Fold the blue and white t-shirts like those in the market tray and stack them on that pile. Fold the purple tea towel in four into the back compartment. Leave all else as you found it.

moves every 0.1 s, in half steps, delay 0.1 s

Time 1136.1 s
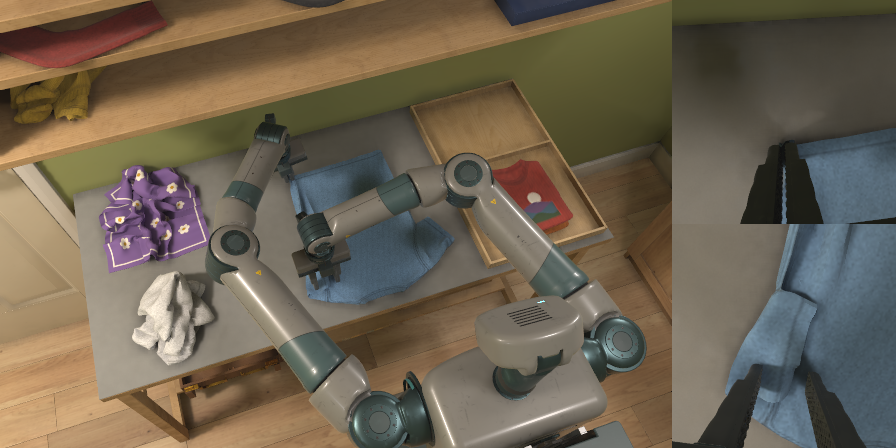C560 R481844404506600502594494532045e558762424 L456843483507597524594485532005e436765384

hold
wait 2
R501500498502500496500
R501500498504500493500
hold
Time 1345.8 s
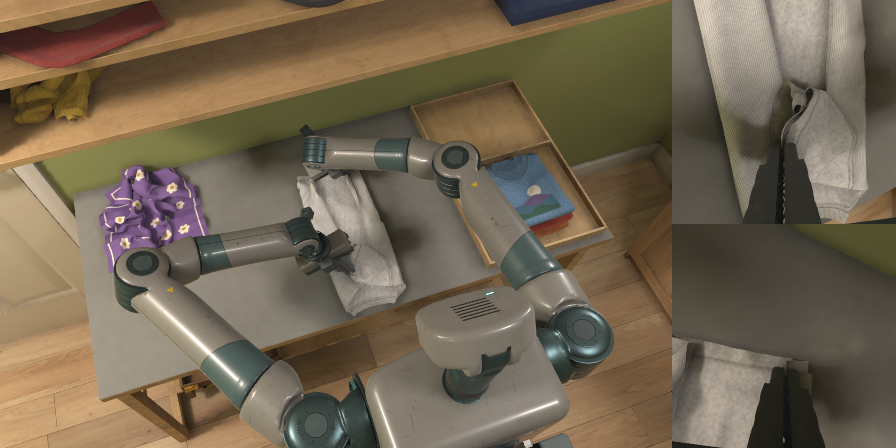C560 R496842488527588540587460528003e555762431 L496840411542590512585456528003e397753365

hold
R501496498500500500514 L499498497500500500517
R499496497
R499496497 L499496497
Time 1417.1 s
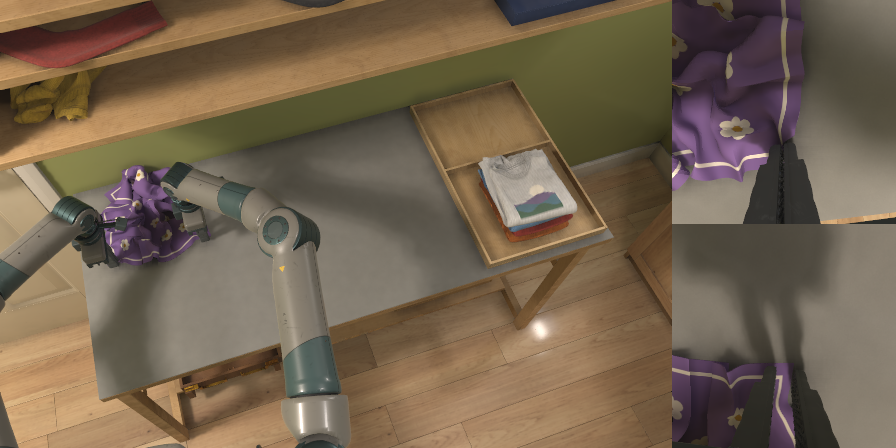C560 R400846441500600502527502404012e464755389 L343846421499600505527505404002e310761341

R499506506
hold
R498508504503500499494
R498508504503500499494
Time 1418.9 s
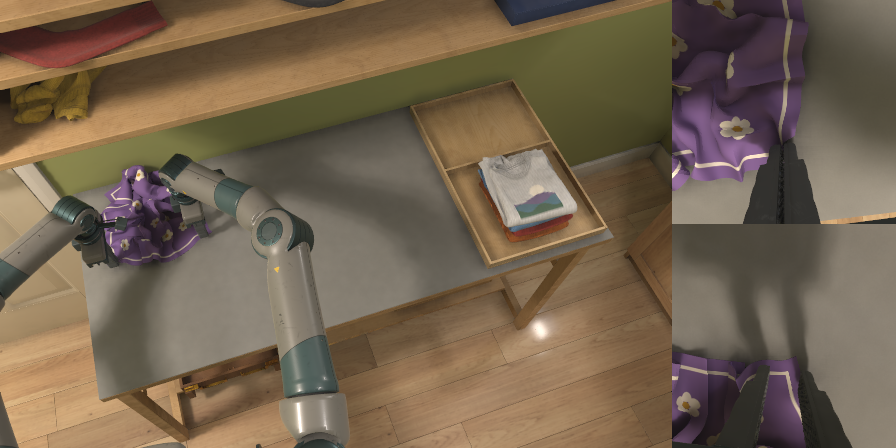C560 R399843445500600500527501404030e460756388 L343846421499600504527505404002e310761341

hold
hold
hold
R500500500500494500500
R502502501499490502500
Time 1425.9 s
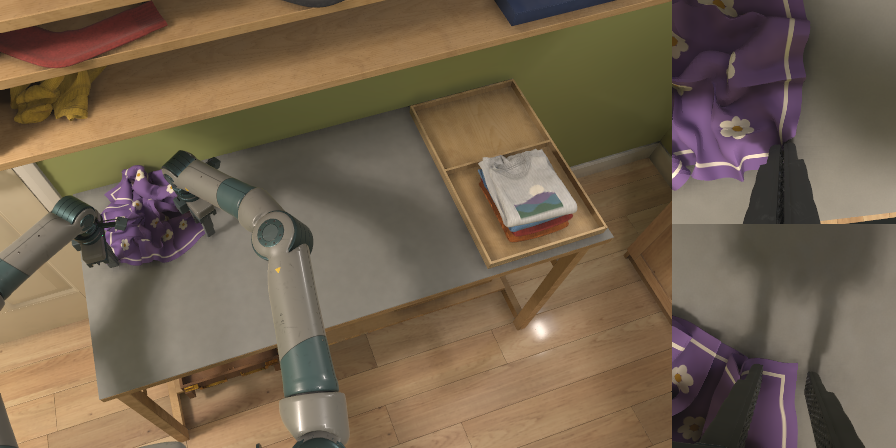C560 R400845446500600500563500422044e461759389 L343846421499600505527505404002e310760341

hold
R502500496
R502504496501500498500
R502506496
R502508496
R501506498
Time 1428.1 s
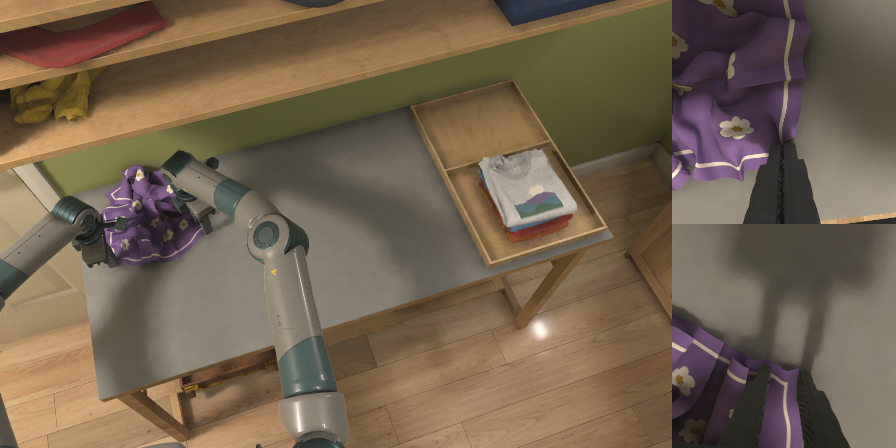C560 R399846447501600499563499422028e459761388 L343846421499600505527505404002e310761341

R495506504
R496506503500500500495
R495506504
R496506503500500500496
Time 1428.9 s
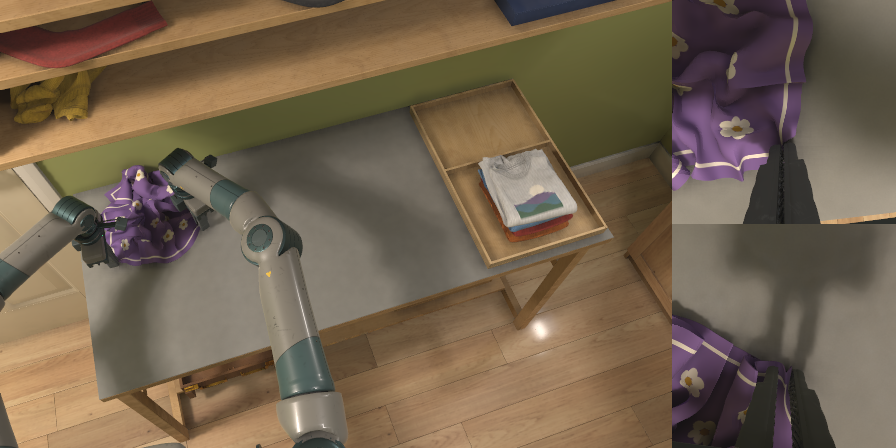C560 R398846449501600500563499422013e456762388 L343846421499600505527505404002e310761341

R496506503500500500493
R496506503500500500495
hold
hold
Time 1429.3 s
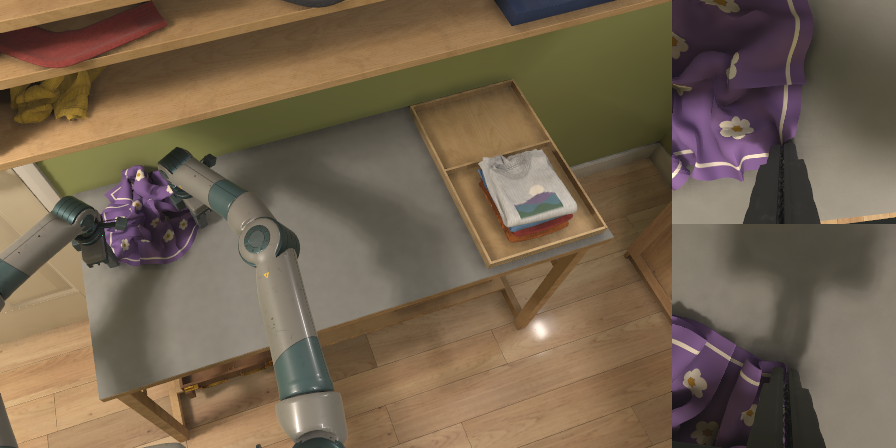C560 R398846449501600500563499422003e454763387 L343846421499600505527505404002e310761341

R500504500
hold
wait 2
R502490492502504501500 L502486496
R506474485504508502500 L501470494
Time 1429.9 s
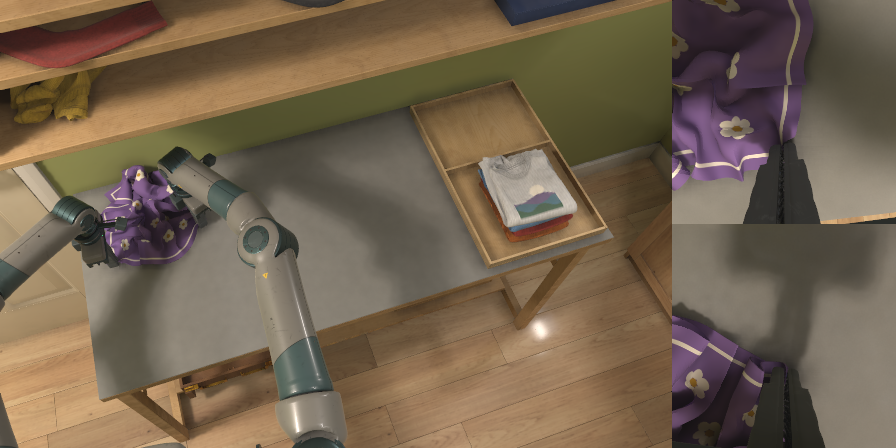C560 R397846450501600500563499422003e454763388 L343846421499600504527505404002e310761341

R511450474505514503500 L505446487
R520430461506520505500 L508426480
R527422449506522505500 L512418468502500501500
R532424438506524505500 L515422458504500502500e478452477
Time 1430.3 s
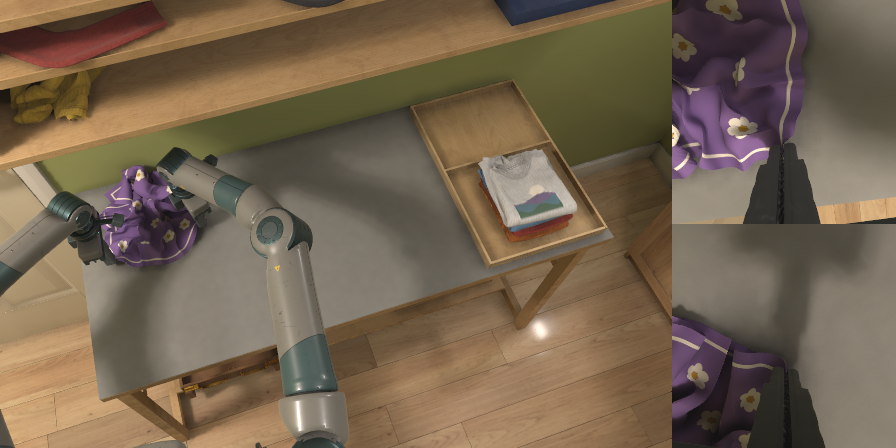C560 R400837445499600504555504417003e465752389 L344836419499600505527505404002e307755339

R539432430504524505500 L518428448504500502500e473448470
R540436426505524503500 L519434442506500501500e471448469
R542438423505524503500 L522434437506500501500
R539438421504522505500 L522434435506500501500
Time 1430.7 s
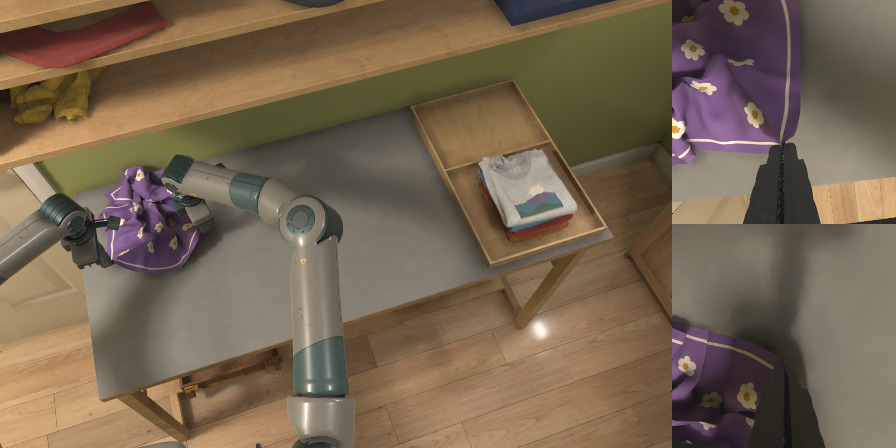C560 R405826434497600508543509410003e480740387 L346825410498600508527509404002e302746333

R536436422503520504500 L522430435
R534434425501514503500e553442476 L520428436502500501500
R533432427502510501500 L520426436502500501500
R531430428502508501500 L520424436
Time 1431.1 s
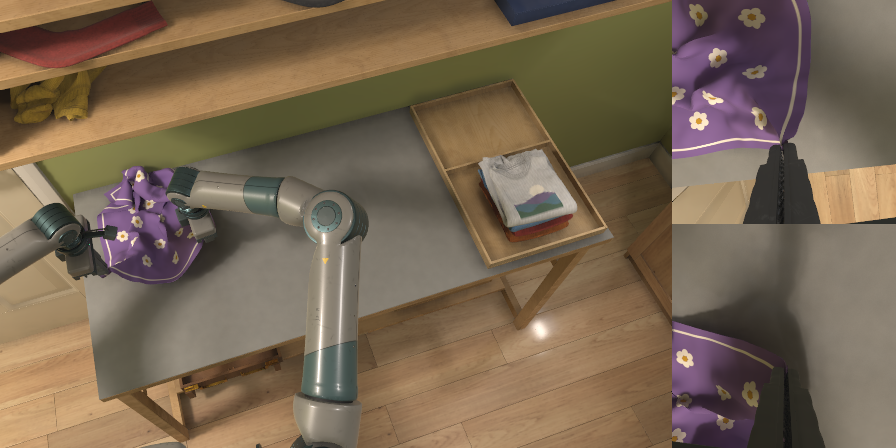C560 R411816422496599511535512407003e490730382 L350814400497599511527511404002e297738327

R529428427500508500500 L522422432502500501500e486450466
R528426429500506500500 L522420432e489448465
R527424431500506500500 L519420433502500501500e491450466
R527424431502506501500 L519420433e491454466
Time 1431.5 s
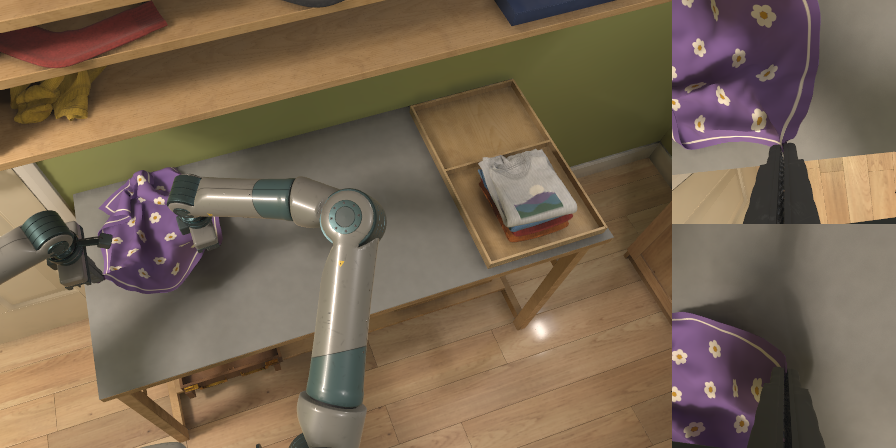C560 R415805410496599512531513406003e498721377 L353801390496599513527513405002e295730321

R526424432502506501500 L519420433e493454465
R524424431500506500500 L521418434500500500500
R523422433 L520418436
R523422433497504501500 L522418437
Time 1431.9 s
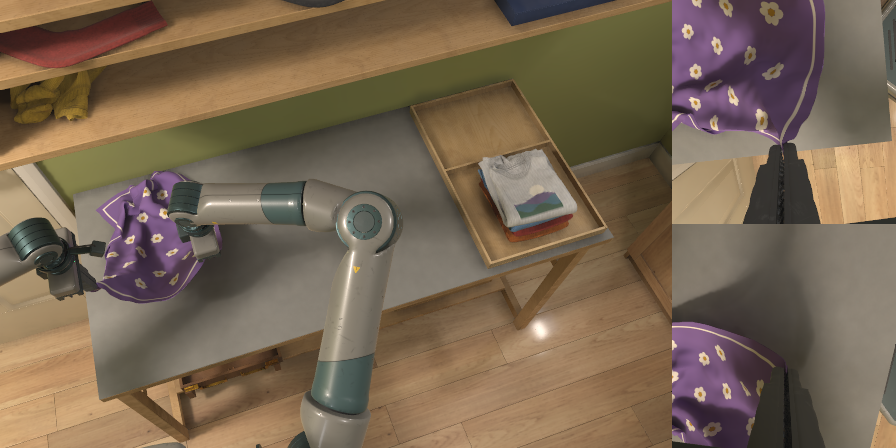C560 R419792400496599513528514405003e504713371 L356788379496599513527514405002e293722315

R522420435 L519418438498500499500
R522420435496502500500e523460465 L519418438496500498500e504458471
R522420437495500497500 L518416439494500499500e507456470
R522418437495500497500 L518416439e510456472
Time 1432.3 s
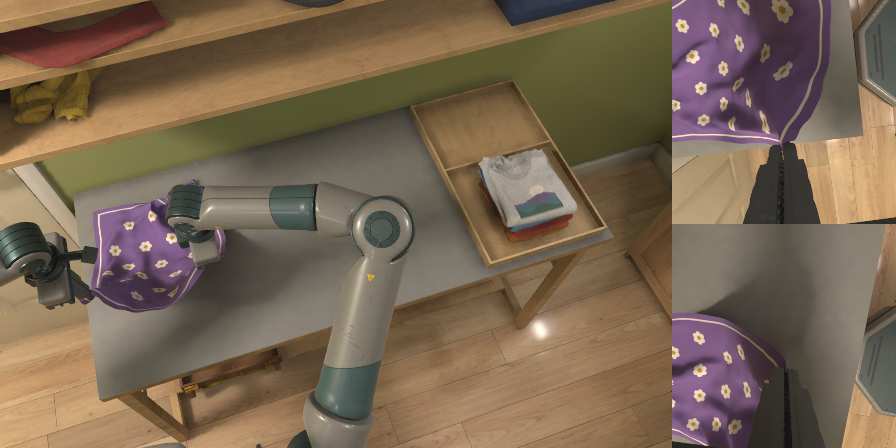C560 R422781391496599512527513405003e508708367 L358777371497599513527513405002e293717311

R521418439495500497500 L517416441494500499500e510458472
R520418440 L516418443
R515430449496500498500 L514430451496500498500
R511446461496500498500 L510446463
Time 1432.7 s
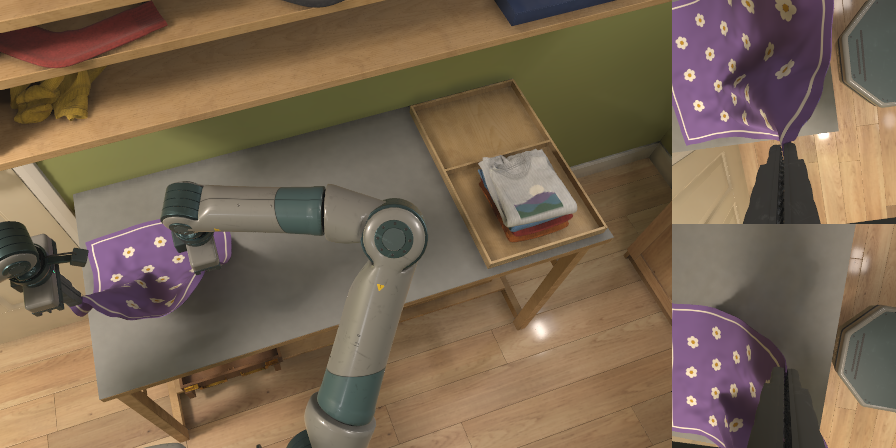C560 R425767380497599510527510404003e511700359 L361762361497599510527510404002e295708304

R508466475 L508468477
hold
L502494496497500501500
hold
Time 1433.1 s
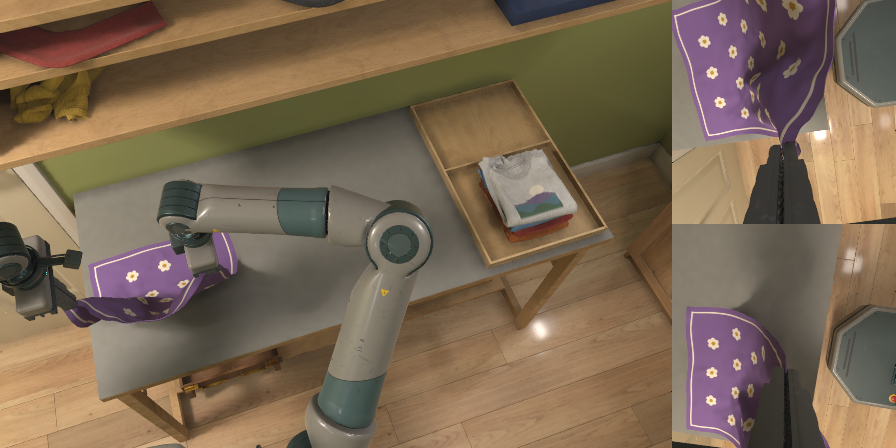C560 R426763377498600508528508404003e512699358 L362758358498600509527509404002e296706303

hold
hold
L500498496
hold
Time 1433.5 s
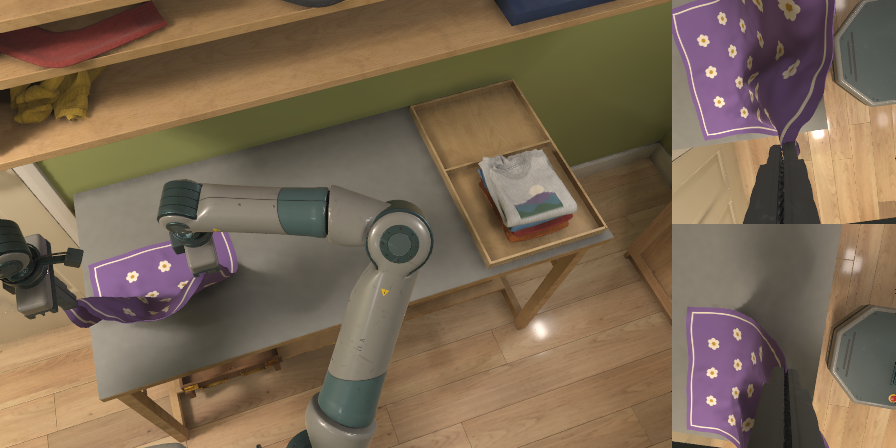C560 R426763377498600508528509404003e512699358 L362758358497600508527509404002e296706303

hold
hold
hold
hold
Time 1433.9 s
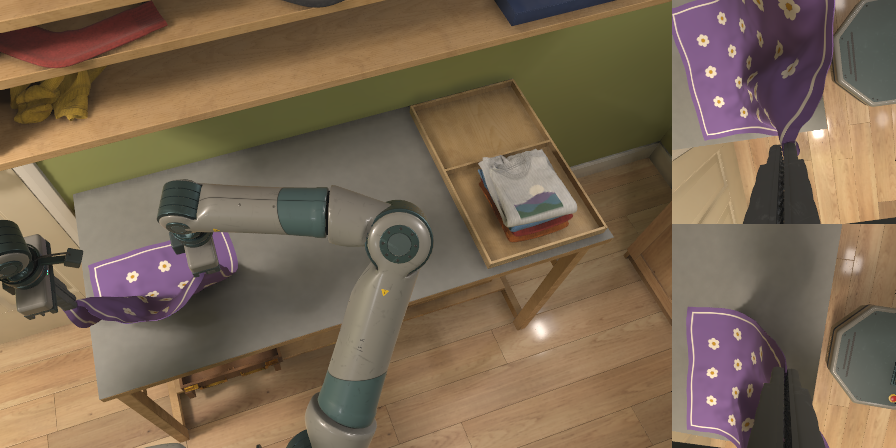C560 R426763377497600508528509404003e512699358 L362758358497600508527509404002e296706303

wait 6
R505498498502500501500 L497500492503500499500
R511498497504498502500 L492502485504498500500
R522500493507496504500 L484504474508496502500
R528500490510496503500 L482506466510494503500
R532502487512496504500 L485510460510494503500
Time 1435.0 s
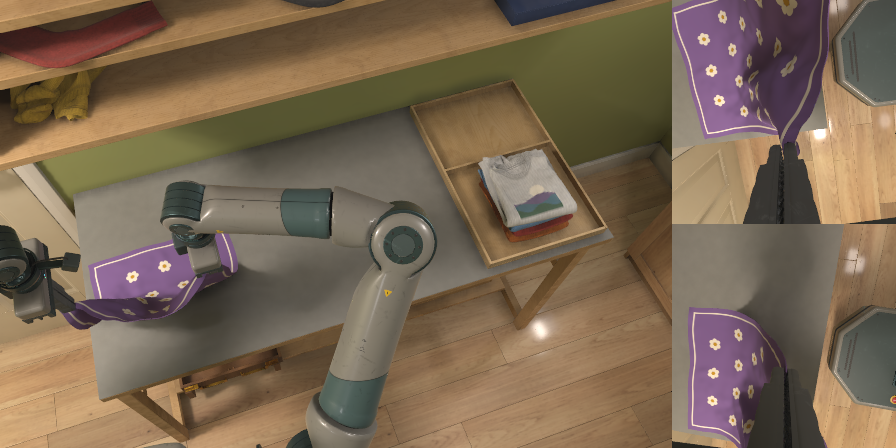C560 R428763377496599510529511405003e516699356 L360759356497599511529511405002e293706300

R529504483512496504500 L490512459510496503500
R525508482510496503500 L496516460510496503500e484496469
R523514478510496503500 L500520462510498503500
R520522474510496503500e528502485 L504524462510498503500
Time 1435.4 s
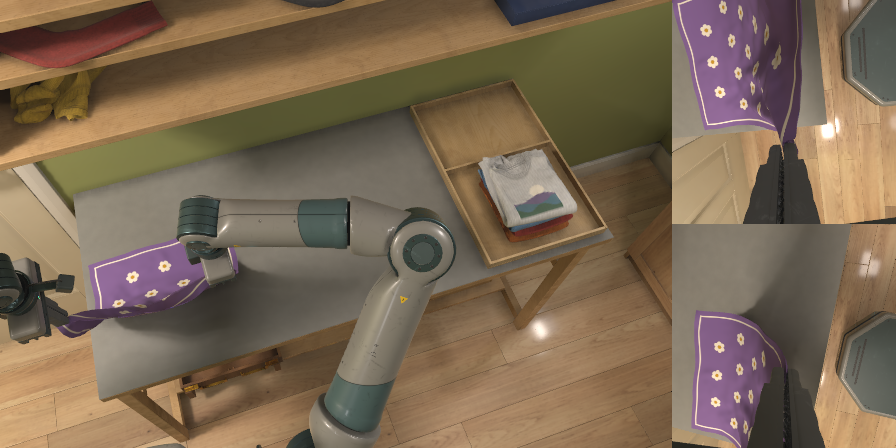C560 R433764375494598517531518406003e522700354 L358761350495598517531517406002e290706294

R519526472510498503500 L506526463510498503500
R514526473508498502500 L507522465507498504500
R509520478506500501500 L505518473505498503500
R506514485504500502500 L504510484
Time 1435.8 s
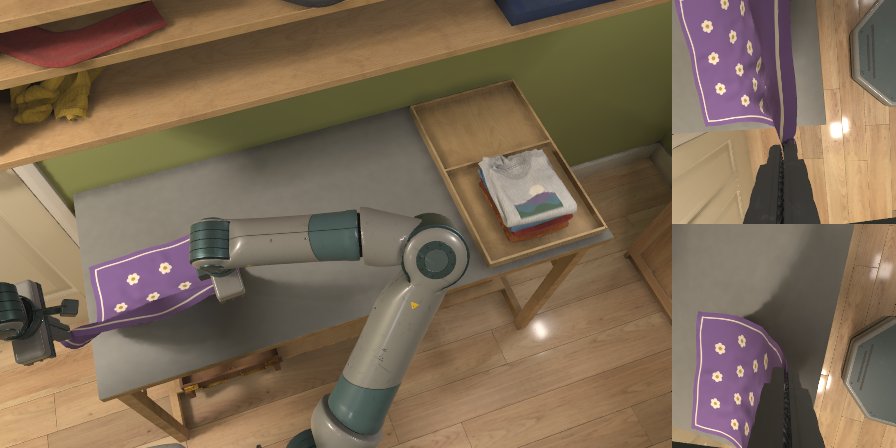C560 R435768371493597522532523408003e525701352 L359765344493597522532523408002e288705291

hold
hold
hold
hold
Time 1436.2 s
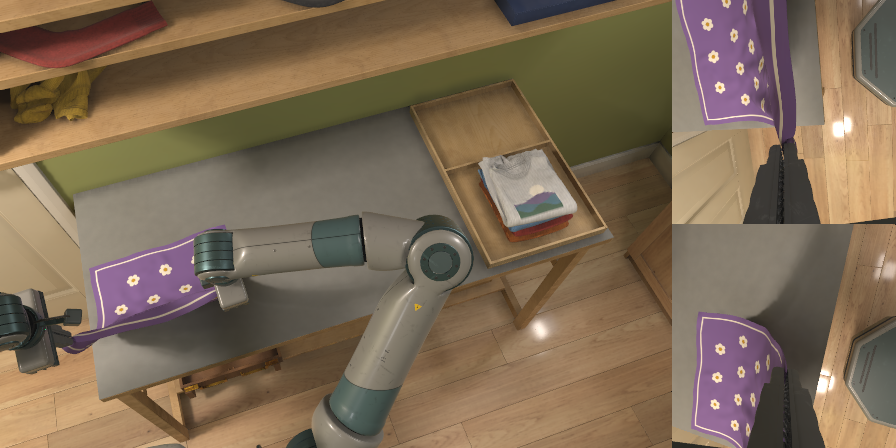C560 R436770370492597523532524408003e526701352 L359767343492597522532524408002e288705291

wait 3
R501508498 L502510496
R501520498498500499500 L500522496498500499500
R501540498496500498500 L500542496496500498500
R499554497493498496500 L499554497495500497500
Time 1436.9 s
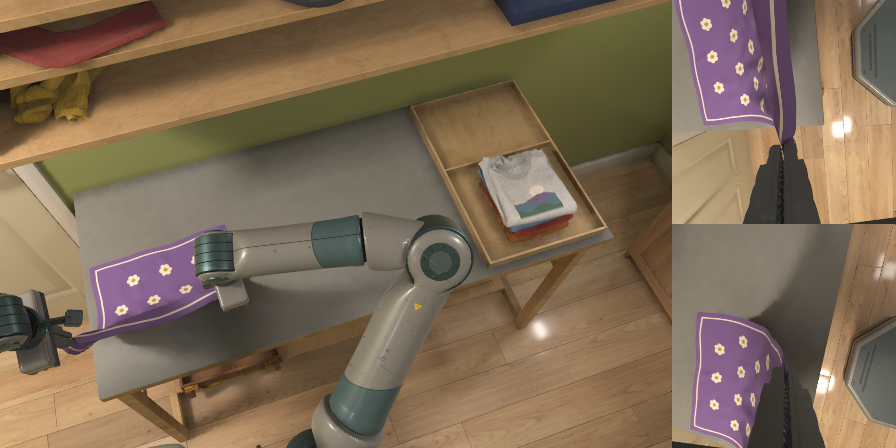C560 R436772370492597522532524408003e526702353 L359769343492597522532523408002e288707292

R499560497492498498500 L499562497493500496500
R499560497490498497500e488522528 L498560499490500497500e492526523
R497554505490500497500 L497556505488500496500
R494550515487500495500 L494550515488500496500
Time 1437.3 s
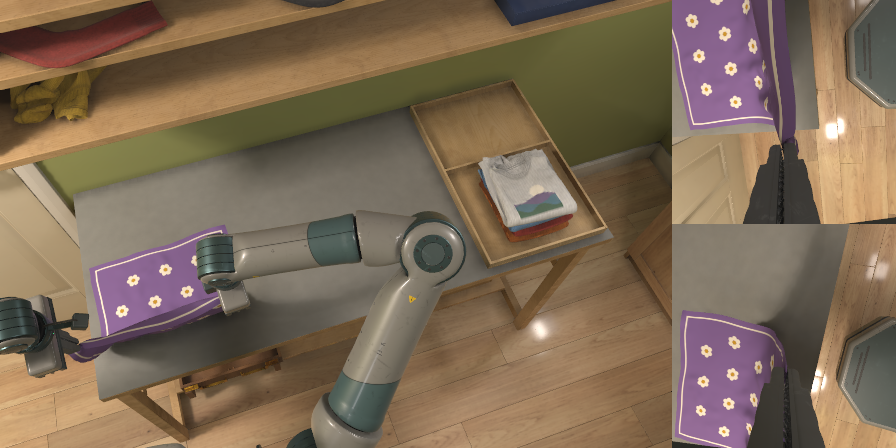C560 R436781370494598517533519407003e524705357 L359778343494598517532518407002e286711296

R490546533487500495500 L488546532487500495500
R483544545485500494500 L483544545487500495500
R482538552487500495500 L480538551485500494500
R482532552487500495500 L480532551487500495500
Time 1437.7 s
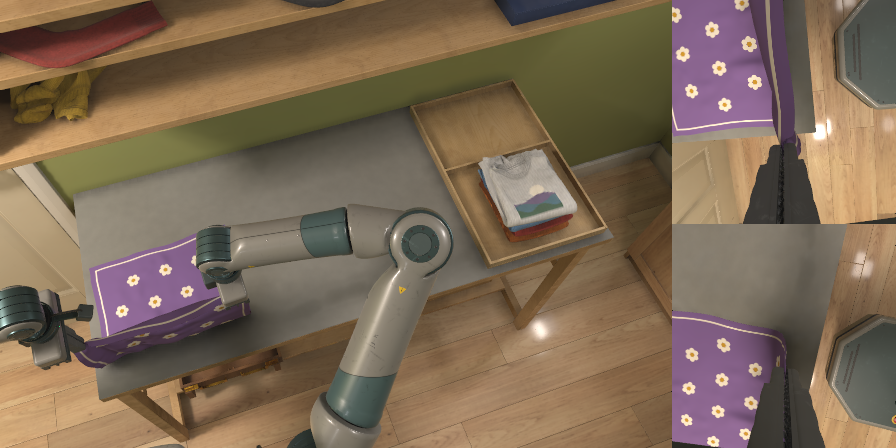C560 R434789375496600509533510406003e519711364 L357786348497599510532510406002e285717301

R481526549488500496500e461522532 L481526549487500495500
R480522551489500494500 L481522549488500496500
R480520552489500494500 L481520553488500496500
R479516554489500494500 L480518552489498494500e510524532
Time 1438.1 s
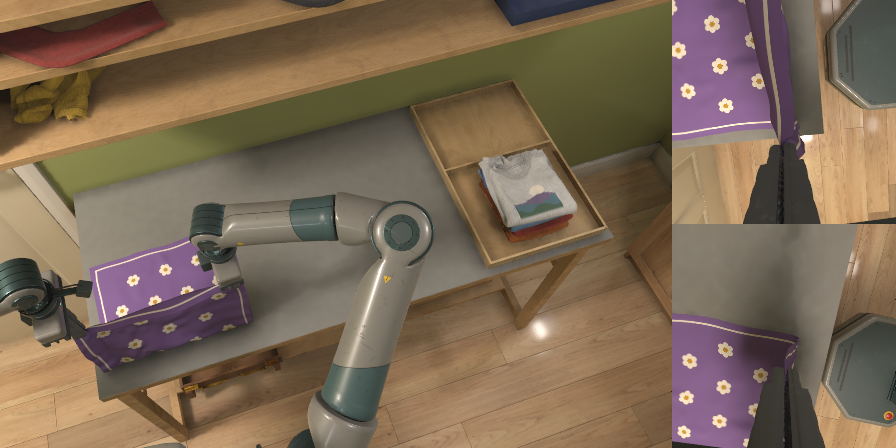C560 R431794384499600502534502406003e513714369 L354791357499600502533502406002e286723307

R482512547490500497500 L482512547491498495500
R486506536492500498500 L486506536493500496500
R493502519 L492500520
hold
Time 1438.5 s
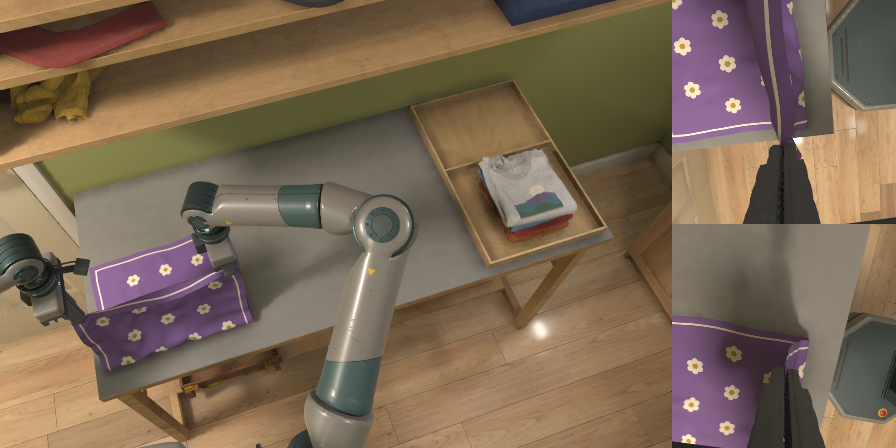C560 R428796391501600496534496406003e509717372 L351793364502600496533495406002e287725310

hold
R500498500
L501500498
hold
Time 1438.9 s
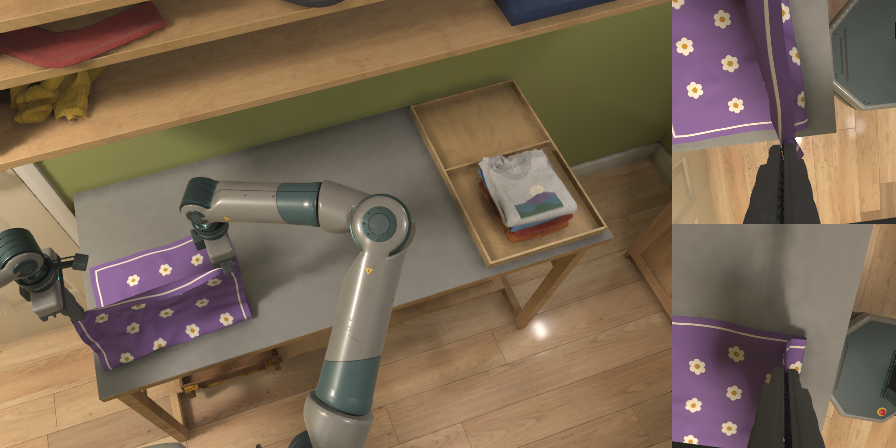C560 R428796392501600496534496406003e508717373 L351793365502600496533495406002e287725310

hold
L501498498
hold
hold
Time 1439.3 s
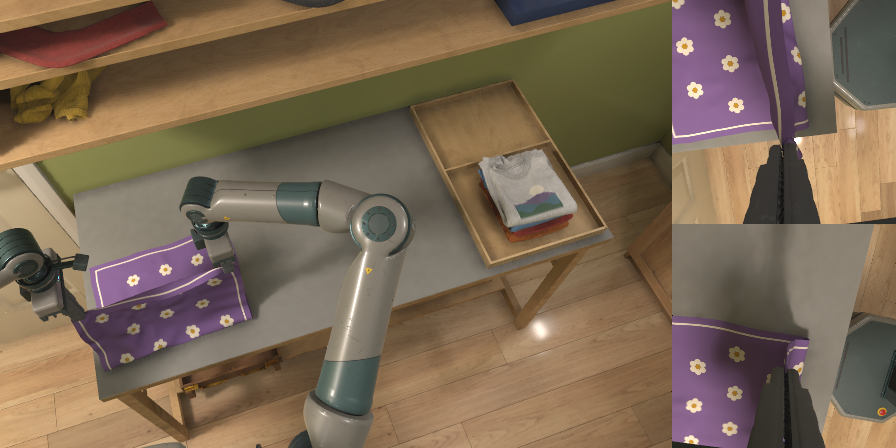C560 R428796392501600496534495406003e508717373 L351793365502600496533495406002e287725311

hold
hold
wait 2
B507500500
B519501500
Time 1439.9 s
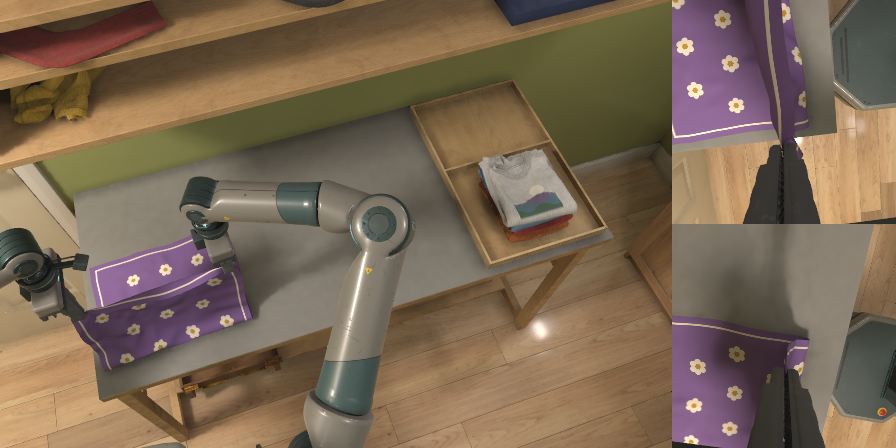C560 R428796392501600496534495406003e508717373 L351793365502600496533495406002e287725311

B530502500
B534502500
B529501500
B517501500
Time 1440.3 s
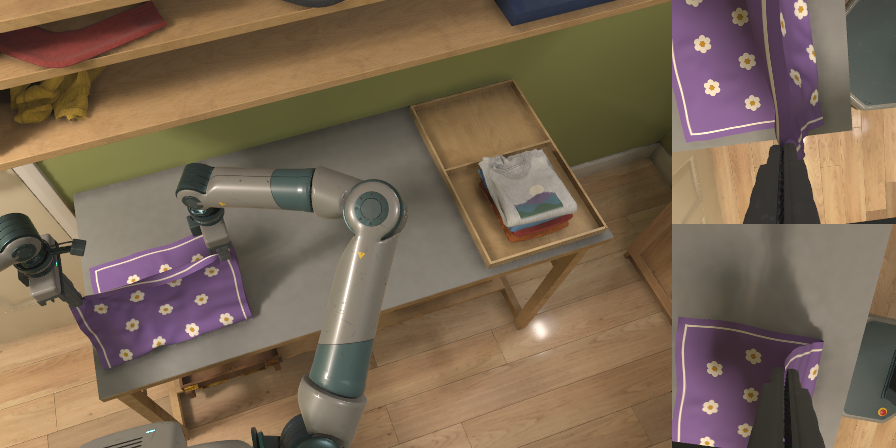C560 R423797404502600495534495406003e504717385 L347794377502600495533495406002e283726323

hold
R506490485
hold
hold
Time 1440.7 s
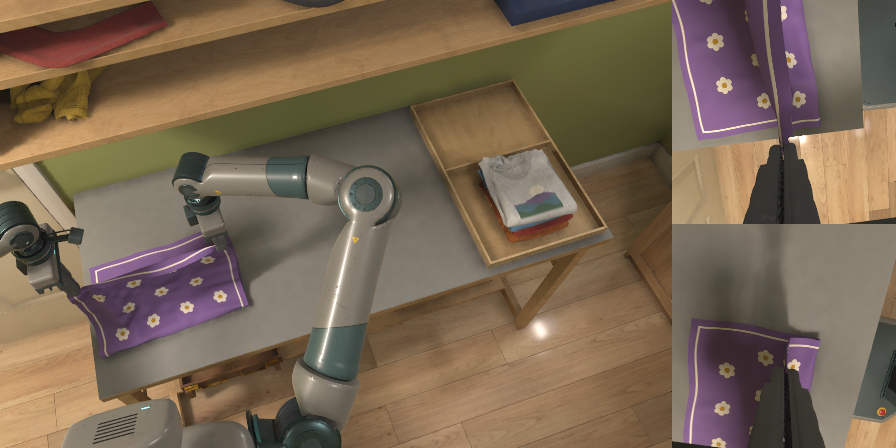C560 R423795405501600496534496406003e504717386 L347792378502600496533496406002e282725324

hold
hold
hold
hold
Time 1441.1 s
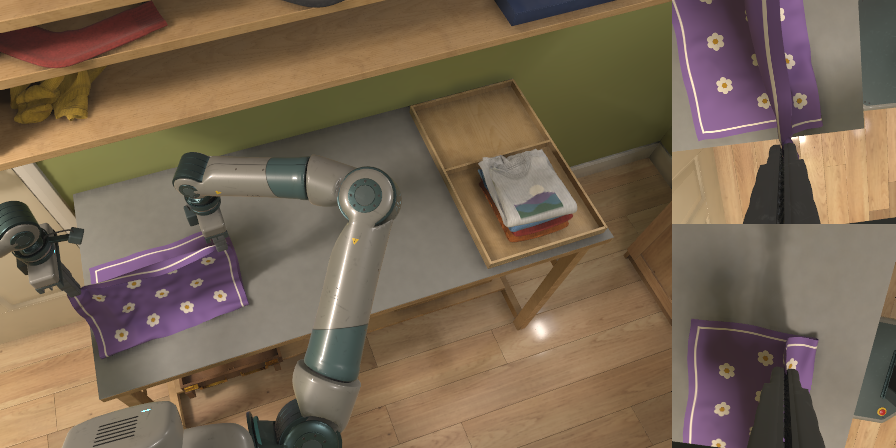C560 R423796406501600495534495406003e503717386 L346793379502600495533495406002e282725324

hold
hold
hold
hold
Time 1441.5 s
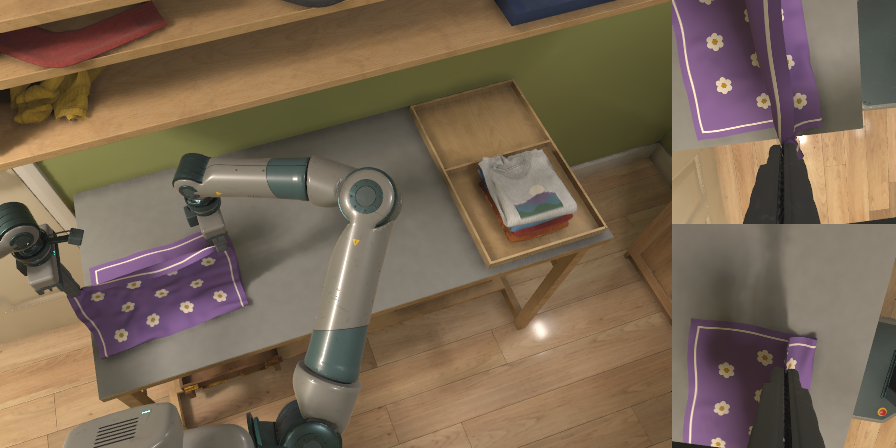C560 R423796406501600496534496406003e503717386 L346793379502600496533495406002e282725324

hold
hold
hold
hold
